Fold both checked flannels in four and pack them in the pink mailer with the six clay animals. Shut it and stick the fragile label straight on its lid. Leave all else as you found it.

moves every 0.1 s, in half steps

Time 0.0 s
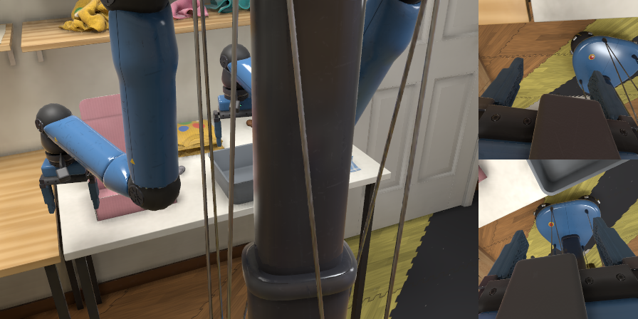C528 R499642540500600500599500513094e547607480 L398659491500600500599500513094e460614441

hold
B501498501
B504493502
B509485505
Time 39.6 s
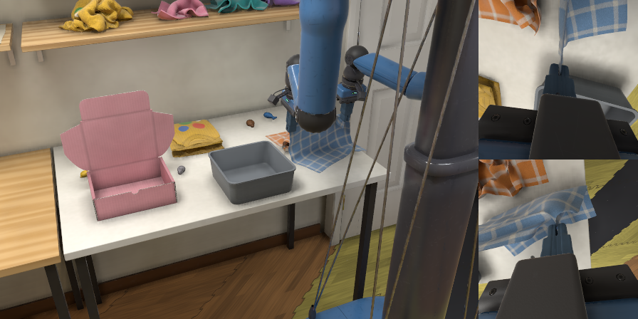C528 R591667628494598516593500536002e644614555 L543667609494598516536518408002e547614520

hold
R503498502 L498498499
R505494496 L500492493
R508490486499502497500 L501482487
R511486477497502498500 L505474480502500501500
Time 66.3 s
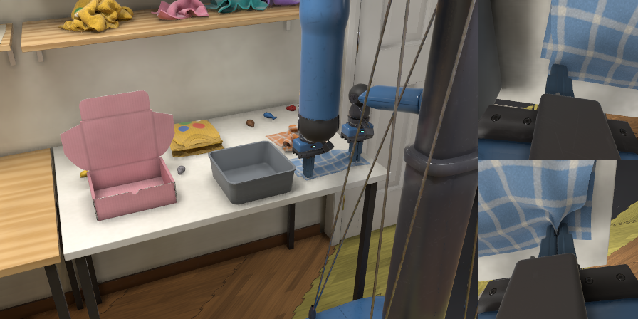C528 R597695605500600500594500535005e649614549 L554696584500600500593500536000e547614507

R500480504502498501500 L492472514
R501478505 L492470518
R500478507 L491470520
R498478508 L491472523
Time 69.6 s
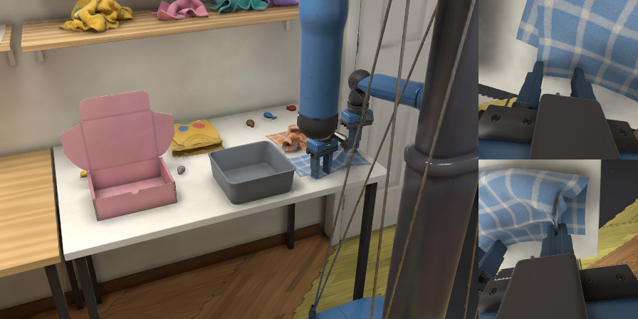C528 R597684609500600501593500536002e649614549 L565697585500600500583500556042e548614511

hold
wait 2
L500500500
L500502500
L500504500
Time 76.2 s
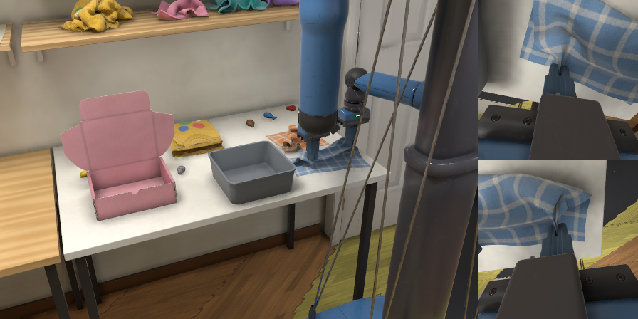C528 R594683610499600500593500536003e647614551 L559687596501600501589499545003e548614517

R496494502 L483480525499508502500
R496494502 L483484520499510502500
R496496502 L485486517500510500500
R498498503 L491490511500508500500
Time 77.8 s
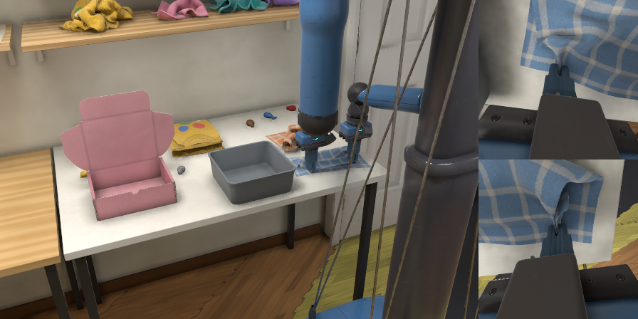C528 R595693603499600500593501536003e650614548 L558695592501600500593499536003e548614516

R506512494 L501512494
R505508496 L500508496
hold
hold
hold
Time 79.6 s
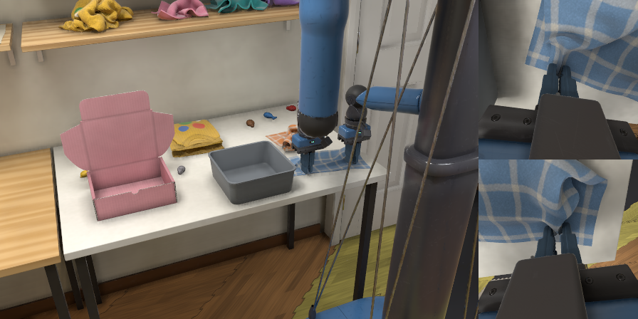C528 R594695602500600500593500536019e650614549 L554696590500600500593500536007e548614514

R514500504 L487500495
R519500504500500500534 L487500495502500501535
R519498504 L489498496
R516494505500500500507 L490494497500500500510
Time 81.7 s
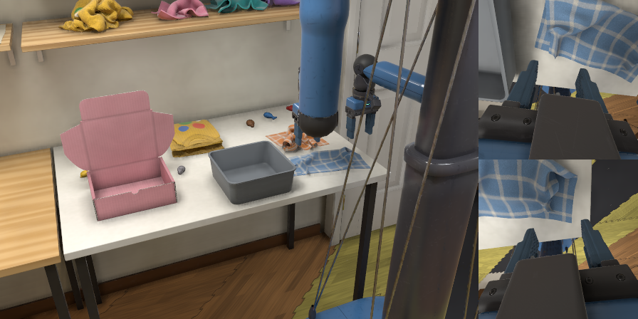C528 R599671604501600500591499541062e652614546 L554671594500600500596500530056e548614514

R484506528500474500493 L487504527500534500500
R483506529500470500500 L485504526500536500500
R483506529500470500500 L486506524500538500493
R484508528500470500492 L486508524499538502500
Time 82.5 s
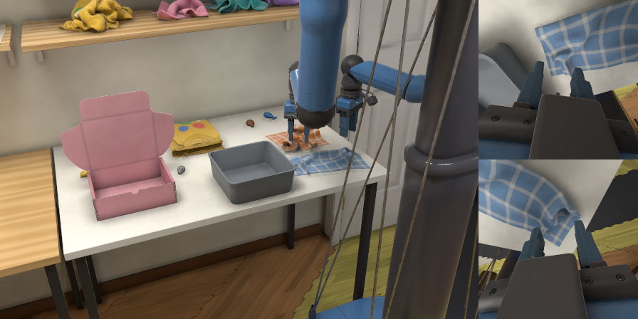C528 R592675616501600499564500577045e643614556 L548674605500600500596500474041e548613525

R488514521502470501497 L490514517500536500500
R489514519500470500500 L491514516500536500500
R490514517500472500496 L491514516502538501495
R494514515500472500500 L491516516502538501500
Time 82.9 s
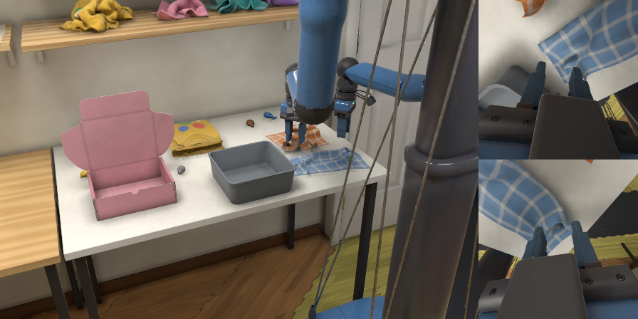C528 R589678621501600500544500590038e640613560 L546677609500600500585500447036e547612529

R495516513500470500497 L493516512500536500500
R493516512500470500500 L494516510500536500500
R495516509500470500497 L494518510500536500495
R496516507502470501500 L495518509500536500500
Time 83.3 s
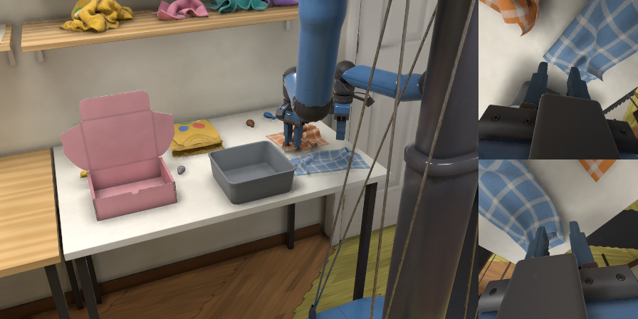C528 R588682623501600500522500597032e638613562 L545681611500600500567500425031e547612532

R497518505502470501500 L499518506500538500500
R498518503500474500500 L500518504500538500500
R499518502500480500500 L498520503500534500497
R500520500 L499520502500526500500
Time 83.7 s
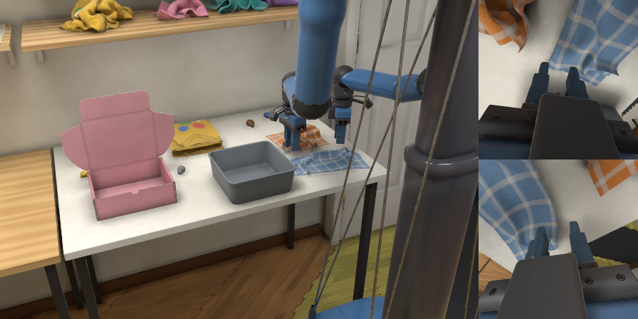C528 R587686624500600500503500600032e637612563 L544686613500600500543500410028e547611534

R501522498500498500497 L500522500500516500500
R500526500 L500526500
R500528500 L500528500500502500500
R500526500 L500528500
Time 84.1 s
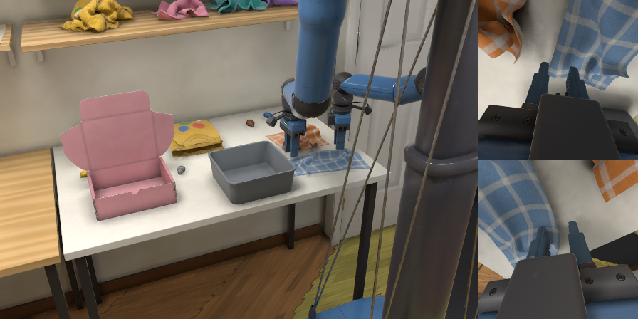C528 R587692624501600500502500600029e636612565 L544692612500600499536500407028e547611536

R500524500 L500526500
R500518500 L501520498
R500514500 L501516498
hold
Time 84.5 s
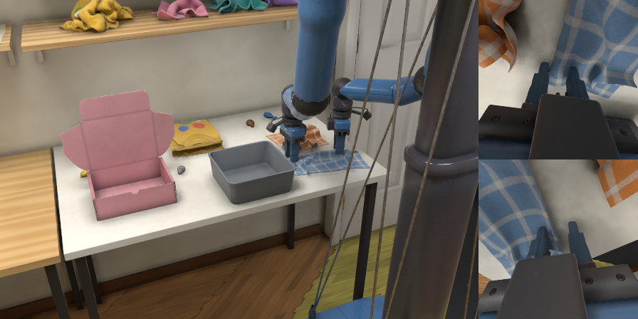C528 R587696624500600500502500600029e635612566 L544697612500600500536500407028e547610538

hold
hold
hold
R501500498500500500496 L500500500502500501496
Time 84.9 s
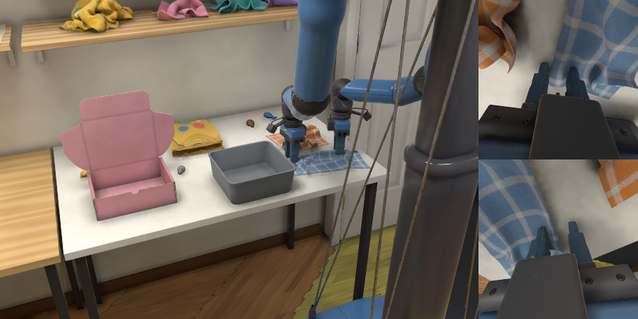C528 R587697624500600500502500600029e635612566 L544697612500600500536500407028e547610538

R499500497500500500492 L500500500502500501492
R499500497
R499500497500500500488 L500500500500500500490
L498500499500500500496
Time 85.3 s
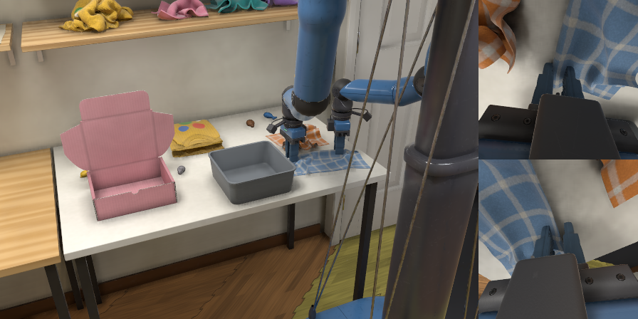C528 R587697624500600500502500600017e635612565 L544697612499600500536501407016e547610537

R501500498500500500495 L498500499501500498494
R501500498 L500500500
R499500497500500500496 L500500500500500500497
R499500497
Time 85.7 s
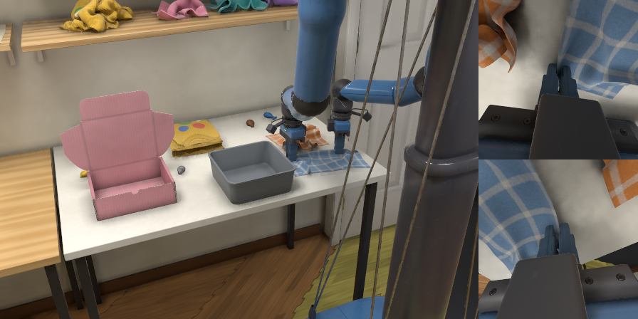C528 R587697623500600500502500600009e636612565 L544697613500600501536501407008e547610537

R499500497500500500497 L500500500500500500497
R501500498
R502500497
hold
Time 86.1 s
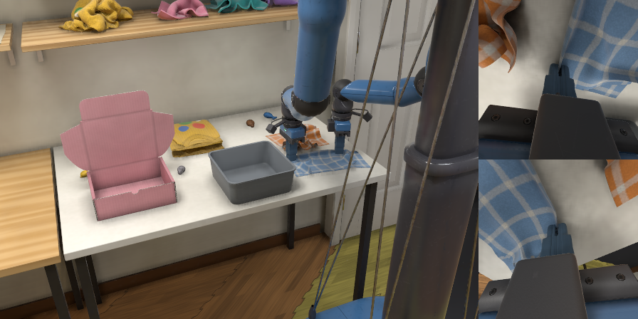C528 R587697623500600500502500600002e636612565 L544697613500600501536501407003e547610537

R499500497
hold
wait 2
R500490500499494502500 L501490498
R501478498499490502500 L502478497
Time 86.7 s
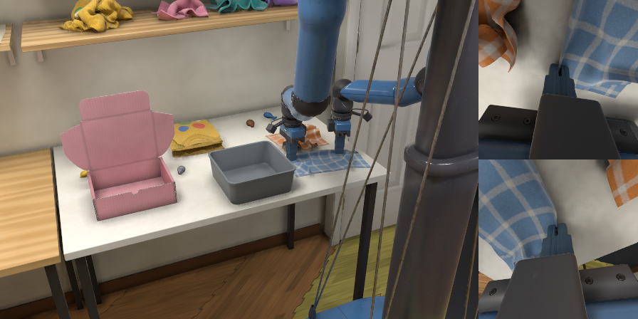C528 R587696622500600500500500600002e636612564 L544696612500600501536501407003e547610537

R501468498500486500500 L502466492498500499500
R502462497500482500500 L503458490
R503460495500480500500 L504458489
R503460495500480500500 L505460487
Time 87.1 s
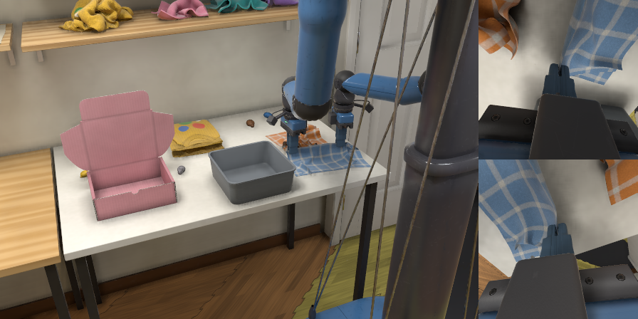C528 R588688622500600500487500599002e638613562 L545688611500600500536500407003e547612532

R504460493500482500500 L506460485
R505462491500486500500 L507462483
R505462487500490500500 L507462481
R507462483498490499500 L509462477
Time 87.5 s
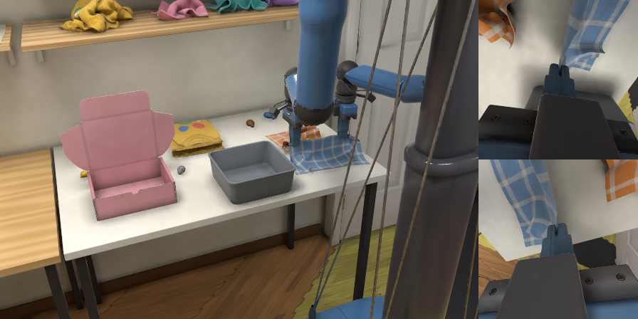C528 R589679620499600500476500597002e641613559 L546679607500600500536500407003e547613527

R508462479498490499500 L510462476
R508464479500490500500 L509464473
R509466477500490500500 L509466473
R510468476500490500500 L510468471
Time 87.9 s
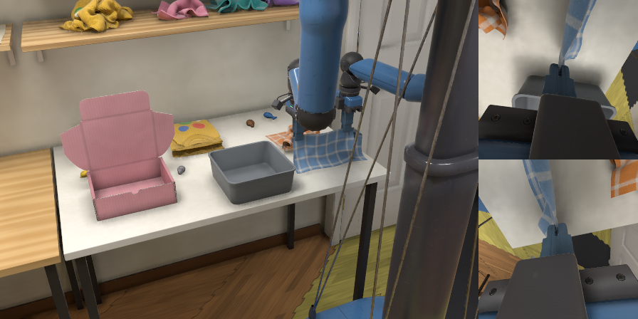C528 R591671615500600500468500595002e644614555 L548671601500600500536500407003e548614521

R510470476500492500500 L511472469
R511472474498494499500 L511474469
R512474472 L512476468
R513478470500498500500 L513476466
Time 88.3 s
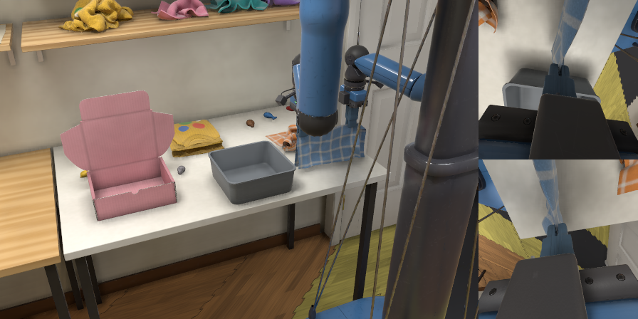C528 R593665609500600499464500593002e647614551 L551665594500600500536500407003e548614514

R512478468 L512478463
R513480466 L512480463
R514482469 L513484466
R512486472 L512486468
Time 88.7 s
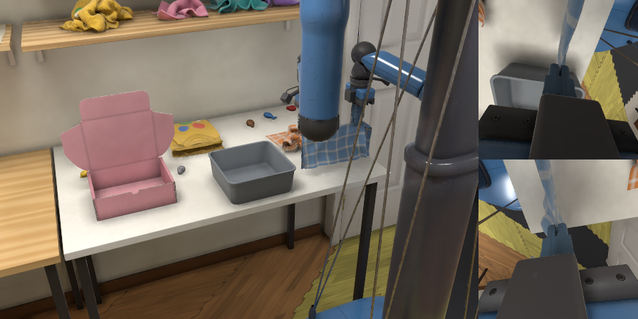C528 R596660602499600500464500593002e652614546 L554660586500600500536500407003e547614507

R510490476 L511490474
R508494482 L507494481
R505496491 L503496490
R501498498
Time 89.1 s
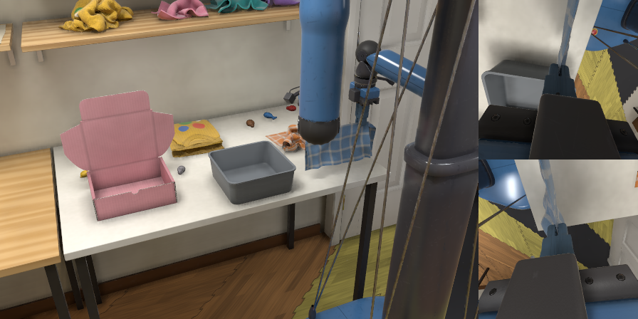C528 R598659598500600500464500593002e655614544 L555659582500600500536500407003e547614504

hold
hold
hold
hold
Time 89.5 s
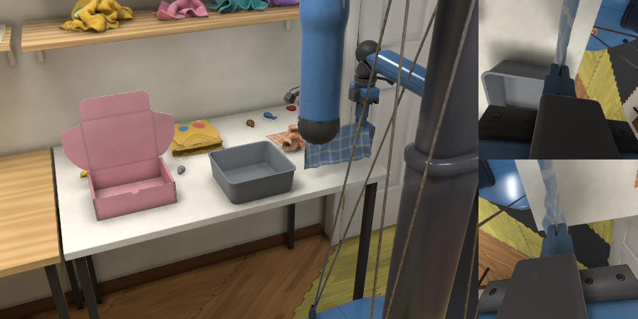C528 R598659598500600500464500593002e655614544 L555659582500600500536500407003e547614504

hold
hold
hold
hold
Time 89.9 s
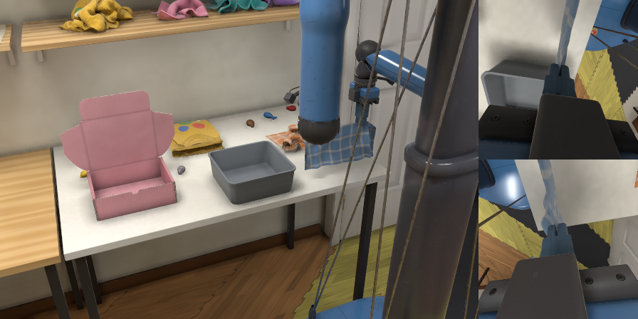C528 R598659598500600500464500593002e655614544 L555659582500600500536500407003e547614504

hold
hold
hold
hold
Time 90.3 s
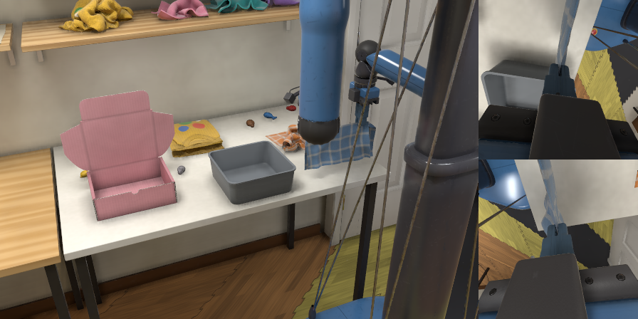C528 R598659598500600500464500593002e655614544 L555659582500600500536500407003e547614504

hold
hold
hold
hold
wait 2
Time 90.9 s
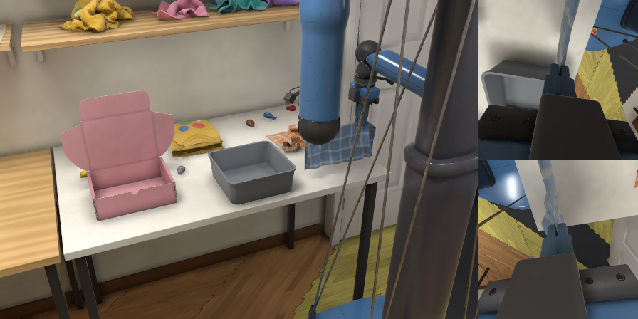C528 R598659598500600500464500593002e655614544 L555659582500600500536500407003e547614504

R498508499 L500508500
R497518501 L497518501
R498526503 L496526502
R497530505501502498500 L495530504
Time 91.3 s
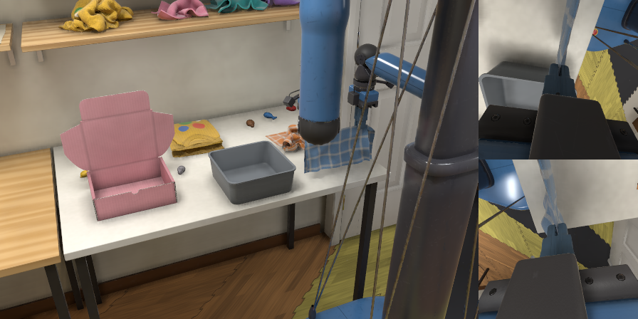C528 R597662598500600500464500593002e655614544 L555662582500600500536500407003e547614503

R494532506 L496532507498502499500
R493530508498500499500 L495530509
R495528513 L495526513497500501500
R494526518496500500500 L492526518496500500500
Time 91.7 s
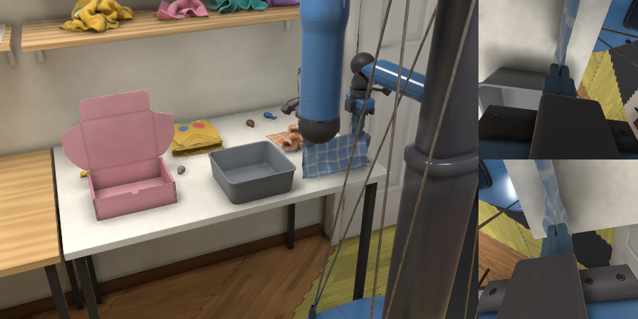C528 R596669600501600499464501593002e653614546 L554669584500600498535498406003e547614506

R492524521494500499500 L491524523495500497500
R490524524495500497500 L491524523495500497500
R491522527497500498500 L490522524497500498500
R492522525497500498500 L490522524496500500500
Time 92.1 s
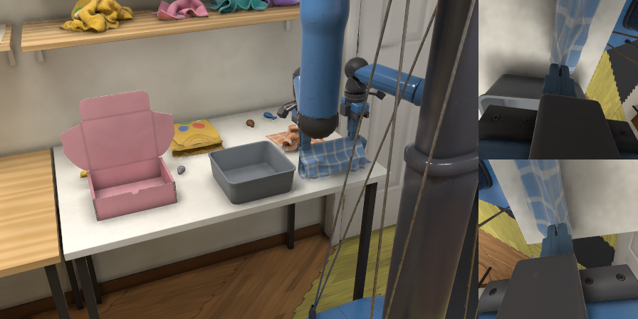C528 R594675606502600495464506593002e648614551 L552675589503600495535494407003e548614513

R491522523495500497500 L491522523494500499500
R491522523495500497500 L493522524495500497500
R491522523494500499500 L492522525497500498500
R491522523494500499500 L490522524494500499500
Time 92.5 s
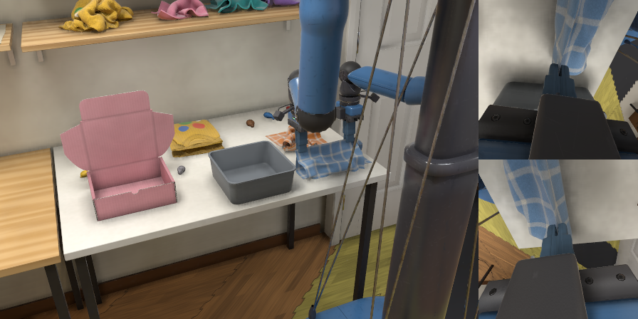C528 R592680611504599490465511593002e642614557 L550680595504599490535490407003e548614521

R490522524495500497500 L491522523494500499500
R490522524495500497500 L490522524495500497500
R490522524496500500500 L490522524495500497500
R491522523496500500500 L491520523494500499500
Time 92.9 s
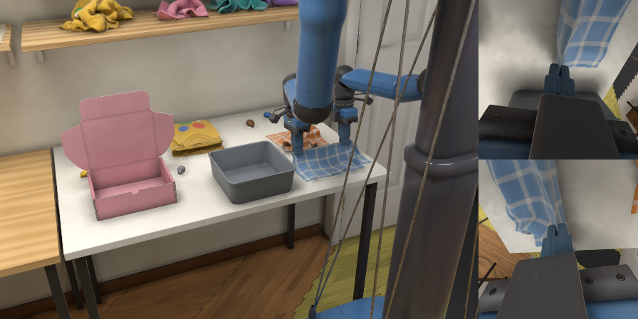C528 R590685616505599486465515592002e637612564 L548685600506599486535484408003e547612530

R493522524495500497500 L492522521494500499500
R491522523493500496500 L491522523495500497500
R491522523493500496500 L490522522495500497500
R491522523494500499500 L491524523494500499500
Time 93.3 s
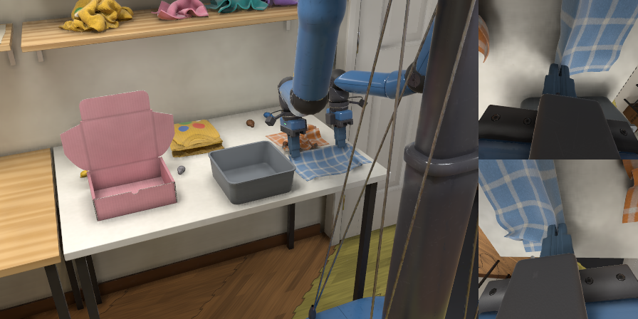C528 R588690621508598481465521591002e630609573 L546690605508598481534479408003e546609540

R493522519494500499500 L493522519492500498500
R494520518495500497500 L494518518495500497500
R494514515497500498500 L494514515497500498500
R495512509498500499500 L494512510
